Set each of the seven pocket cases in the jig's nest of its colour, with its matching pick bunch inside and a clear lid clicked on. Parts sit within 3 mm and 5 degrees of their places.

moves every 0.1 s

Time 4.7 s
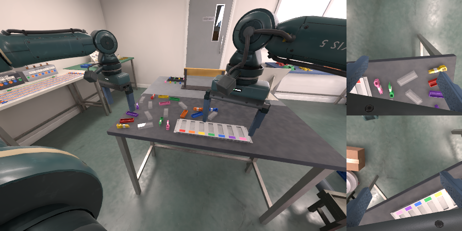C534 R538556319500600501413500550110e591512266 L451562356500600500413500550110e397513304 E529534

hold
B503501501
B509503502
B518506504
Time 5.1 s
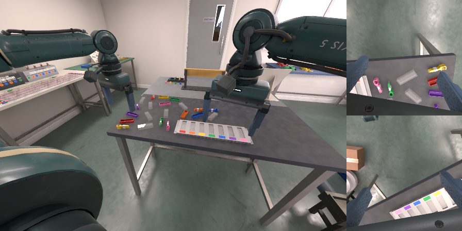C534 R538555319500600501413500550110e591513266 L451562357500600500413500550110e397513305 E529534

B528508507
B537511509
B544514511
B550516512
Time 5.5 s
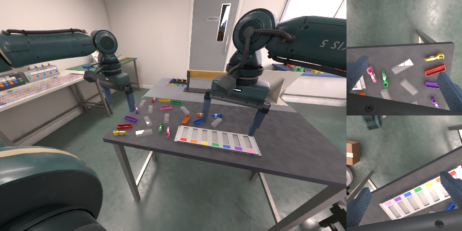C534 R538555319500600501413500550110e590512262 L451562356500600500413500550110e396513302 E529534

B555518514
B560519515
B563520516
B565521516
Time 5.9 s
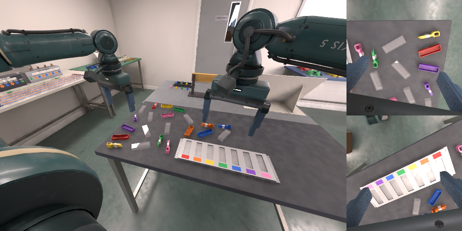C534 R538556319500600501413500550110e590512261 L451562356500600500413500550110e396513301 E529534

B565521516
B565521516
B563520516
B559519515
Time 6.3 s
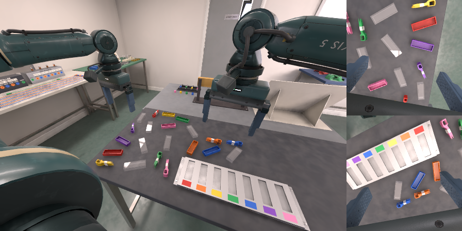C534 R538556319500600501413500550110e590512265 L451562356500600500413500550110e396513304 E529534

B554517513
B548515512
B541513510
B534511508
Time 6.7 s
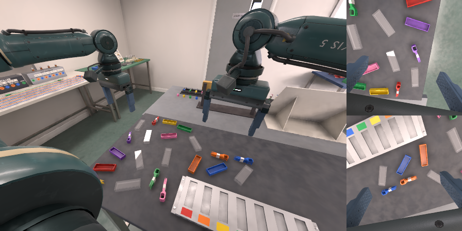C534 R538556319500600500413500550110e590512265 L451562356500600500413500550110e396513304 E529534

B526508506
B517505505
B507502502
hold
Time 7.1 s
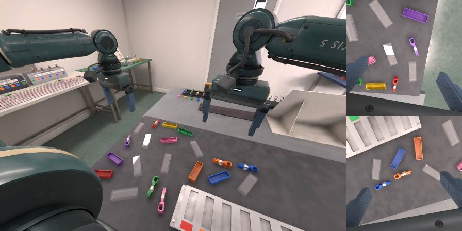C534 R538556319500600500413500550110e590512265 L451562356500600500413500550110e397513304 E529534

hold
hold
hold
hold
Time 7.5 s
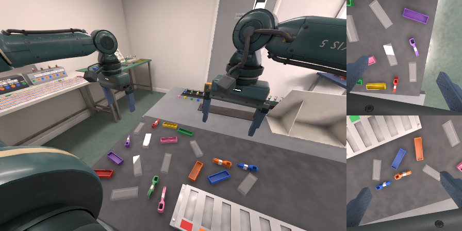C534 R538556319500600501413500550110e591512265 L451562356500600500413500550110e397513304 E529534

hold
E499501
E487510
E463526
E441541
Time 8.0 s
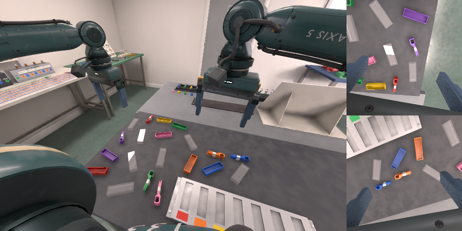C536 R533555321500600501411500545110e589512270 L445561354500600500411500545110e393512299 E526536

E436545
E453534
hold
hold
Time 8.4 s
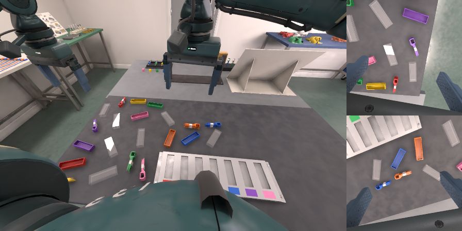C546 R512551327500600501403500524110e577508291 L418558340500600500403500524110e380508274 E513546

hold
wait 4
L500500501
L499501503502500500500
L498502507504499499500
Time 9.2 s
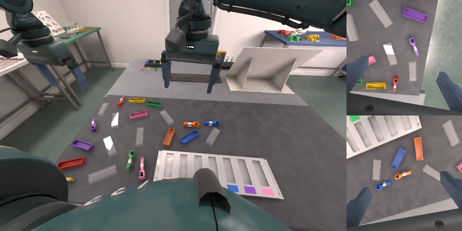C546 R511551327500600501403500523110e577508291 L417558340500600501403500523110e379509274 E513546

L497502512506498499500
L496502516509498499500
L495503520511498499500
L493503524513498498500e496507497
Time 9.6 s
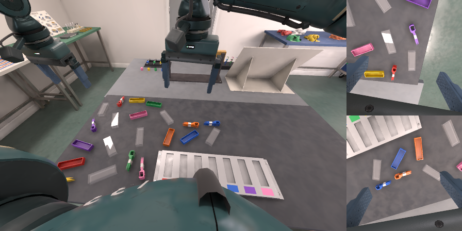C546 R511551327500600501403500523110e577508291 L416559345502599512402499521110e378512273 E513546

L492502528515498498500e496507496
L492500531517498498500e495511497
L491498533519498498500e494514497
L490496535521498498500e494515496
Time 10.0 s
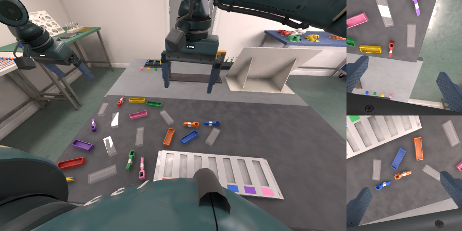C546 R511551327500600501403500523110e577508291 L412559360504593538401498517110e376516272 E513546

L491493537523499498500e494516496
L492490538524500498500e494519497
L493486538525501498500e494521498
L494483537527502498500e495522499
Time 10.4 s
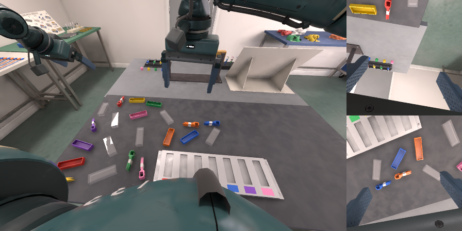C546 R511551327500600501403500523110e577508291 L408555376507574567401496515110e374523271 E513546

L497479536529504499500e495523498
L500476533530506500500e496527500
L502473529530507501500e497528501
L504471525531509504500e499528504
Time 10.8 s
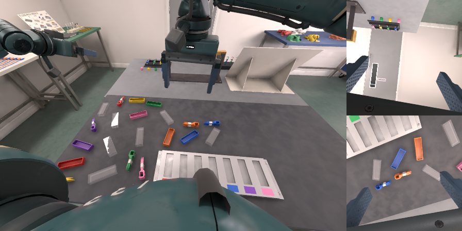C546 R511551327500600501403500523110e577508291 L407545390514539591403489520110e372533271 E513546

L508470520532511508500e500529505
L511474515532512513500e502532506
L513477511532511518500e504531508
L516485508531511523500
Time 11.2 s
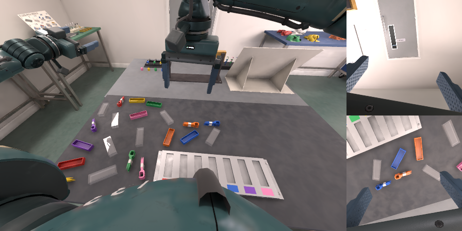C546 R511551327500600501403500523110e577508291 L411533397527497596411460524110e373545273 E513546

L521493506529510527500
L526501505528509530500
L531509504527509533500e513525518
L537517504526509535500e515521521
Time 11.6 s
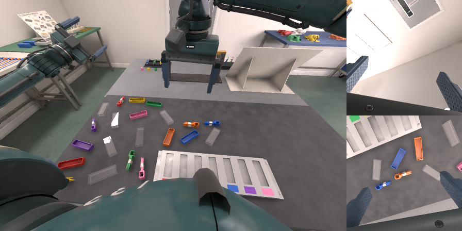C546 R511551327500600501403500523110e577508291 L422533398548475584442419509110e377557280 E513546

L544525503524510537500e517518523
L549530501524511538500
L553536499523513538500
L554541497522515538500
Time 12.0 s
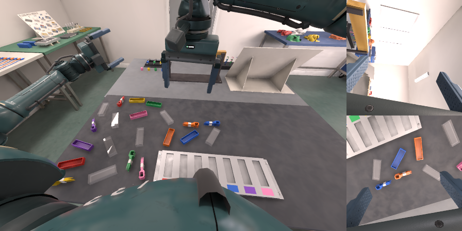C546 R511551327500600501403500523110e577508291 L439544399570479568487402484110e385563291 E513546

L552546494521518539500
L549549492520519538500
L543550491519520537500e524501525
L536550491518522537500e525499524
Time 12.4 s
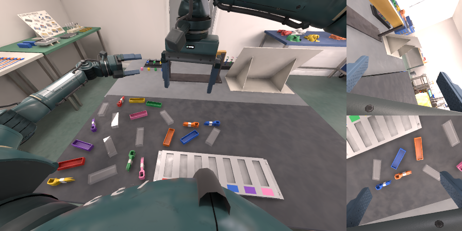C546 R511551327500600501403500523110e577508291 L462564396590508543531419451110e395565302 E513546

L528549491516522537500e524494524
L519546491514522535500e523491522
L509542492513522534500e522489520
L501537494511522533500e523489519
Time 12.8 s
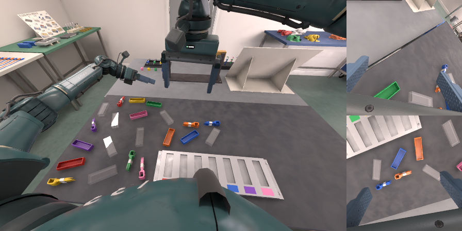C546 R511551327500600501403500523110e577508291 L473587392583553517543460419110e406561311 E513546

L495531496509521532500
L489524498507519531500
L484517500506517529500
L481511502505516527500
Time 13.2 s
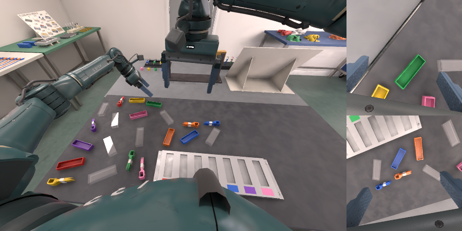C546 R511551327500600501403500523110e577508291 L468598391554584505528487405110e414555318 E513546

L479506502503514525500e518489510
L479501503502512522500
L480497503501510520500
L482494503501508518500
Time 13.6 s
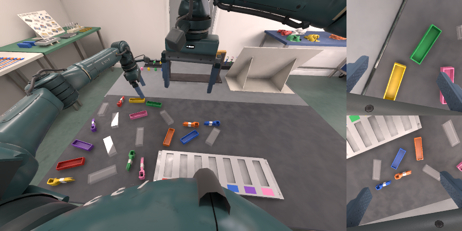C546 R511551327500600501403500523110e577508291 L459599392524597500512498401110e421550321 E513546

L484493502501507516500
L486493502501505513500
L489494502500504510500e508498502
L492495502500503507500e507500502
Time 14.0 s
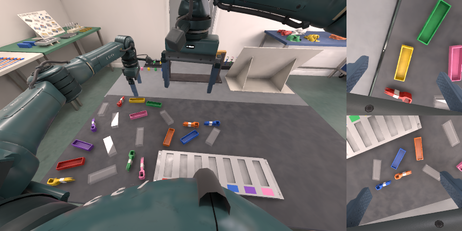C546 R511551327500600501403500523110e577508291 L453596393504600500503500400110e425546323 E513546

L495498501500501504500e503499501
L498499500500500502500e502498502
L500500500
hold
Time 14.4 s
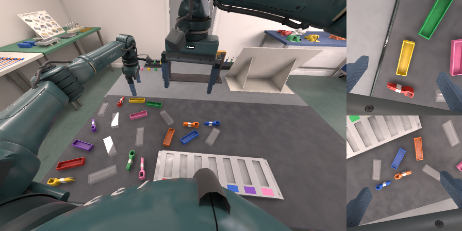C546 R511552327500600501403500523110e577508291 L452596393500600500502500400110e426546323 E513546

hold
R497508500500500500460 L500509500500500500460
R495519500500501500460 L500518500500501500460
R491532500500501500460 L500522500500501500460
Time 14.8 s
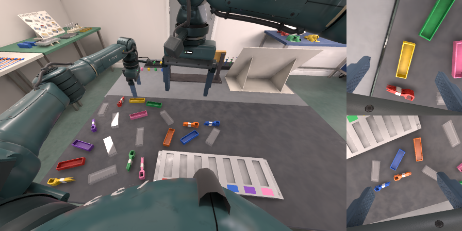C546 R510555327500600501403500524096e576510292 L452600393500600500501500400100e426548323 E513546

R488542500500501500460 L500520500500500500460
R485550499500502500460 L500512499500500500460
R484555499500502500466 L500504500500500500462
R484556499
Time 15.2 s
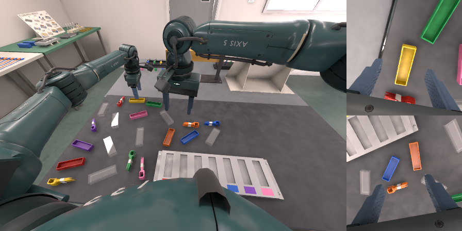C546 R504576327500600500404500526060e573520296 L452605393500600500501500400064e426550323 E513546

R485555500500501500500
R486552500500502500500
R488547500e486523505
R492535500500501501500e490515503
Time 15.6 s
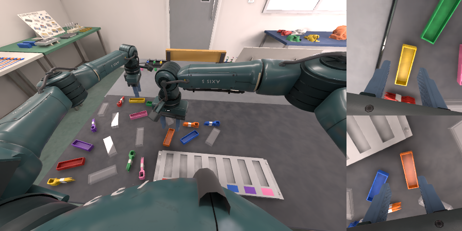C546 R498599327501600500404501528044e567531299 L452605393500600500501500400044e426550323 E513546

R496523500e494511502
R498512500
hold
hold
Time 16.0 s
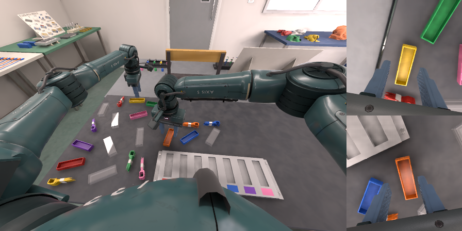C546 R497606327500600500404500529044e565535300 L452605393500600500501500400044e426550323 E513546

hold
hold
R500505502500500500494
R499512505
R499518506500501500500
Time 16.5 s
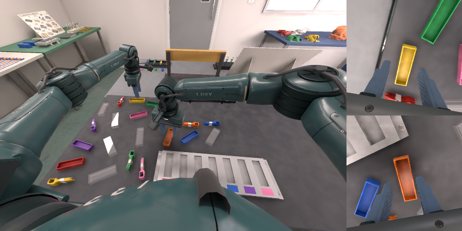C546 R496609329500600500404500529038e564536300 L452605393500600500501500400044e426550323 E513546

R499519505
R500515502
R500510500500500500483
R500505500
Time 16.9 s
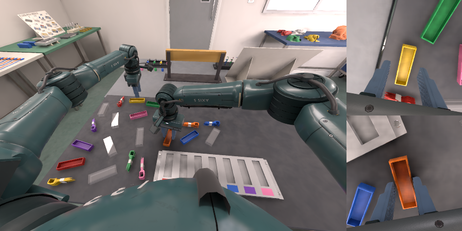C546 R496615329500600500404500530026e563540300 L452605393500600500501500400044e426550323 E513546

hold
R500501500
R500500500
R500493500500500500493
R500484499500500500504
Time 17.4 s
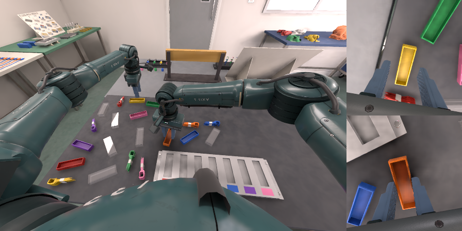C546 R496613329500600500404500529025e563540300 L452605393500600500501500400044e426550323 E513546

R502473494500499500500
R506468486500498499500
R512473471500495500500
R517483458500493500500
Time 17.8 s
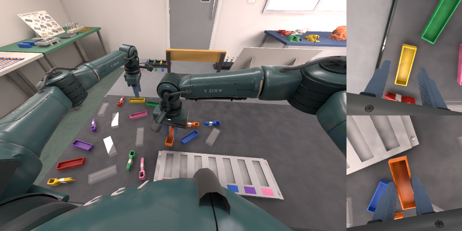C546 R499602323500600501403500526025e569532299 L452605393500600500501500400044e427550323 E513546

R519492451499492500500
R519498450499492500500
R518503454499492499500
R516506460499492499500
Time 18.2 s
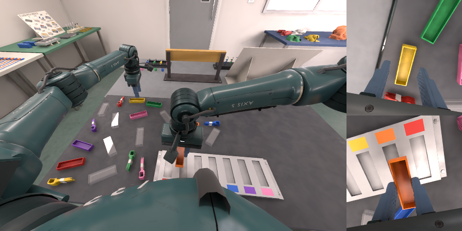C546 R507600302500600501401500514025e580529296 L452605393500600500501500400044e426550323 E513546

R510510472499495500500
R506512484e503502499
R503510493
R500506498
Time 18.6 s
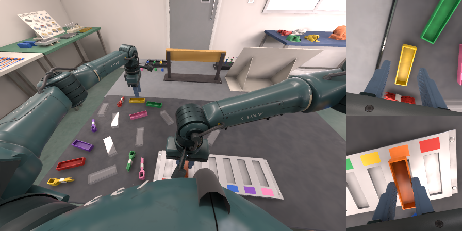C546 R510605294500600500400500510025e583529295 L452605393500600500501500400044e426550323 E513546

R500503500500499500500
hold
R500500500
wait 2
R500504504500501500500 L498503499500499500494
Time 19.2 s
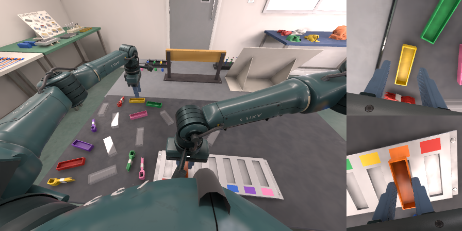C546 R510606294500600500400500509025e583530295 L452605393500600500501500400044e426550323 E513546

R500508507 L496506499
R500511508 L493509498
R500513508 L492512498500499499500
R500511505501500500500 L494514498
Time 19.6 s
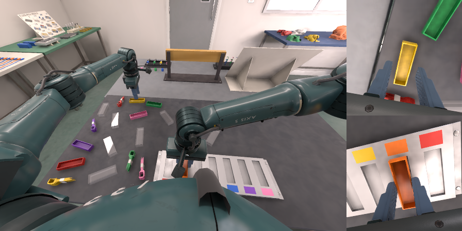C546 R510610297500600500400500510025e582533296 L449609392500600500503500400038e424552322 E513546

R500508502 L496515498
R500506500 L497512498499500500500
R500505500 L499509500
R500504500 L501507500
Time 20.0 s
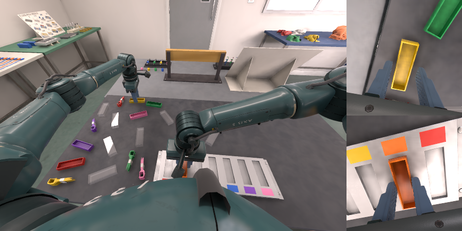C546 R510613297500600501400500510025e582534296 L448614392501600499503499400038e424554322 E513546

R500502500500501500510 L500506500500500500483
R500500500500501500509 L500503500
hold
R500500500
